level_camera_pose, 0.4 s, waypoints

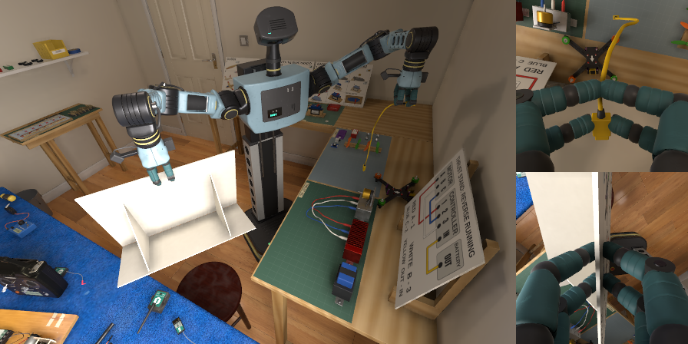R -294 409 516, -8 99 15, -43 -17 89, 0, tips 18 -6 130, 19 6 130, -19 6 130, -19 -6 130. L 489 399 833, 1 100 1, 30 -1 95, 0, tips 19 5 109, 19 -6 109, -19 -14 108, -19 13 108. Base. Camera 800, -5 62 78, 100 8 0
R427602379492599515457483589000t500500500i500500500m500500500r500500500 L622600458501600501530499595000t500500500i500500500m500500500r500500500 B500500500

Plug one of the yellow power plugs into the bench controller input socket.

Rt501529480i500460464m500460464r500542459 L613600449500600500535500594000t500487488i500520480m500520483r500481483
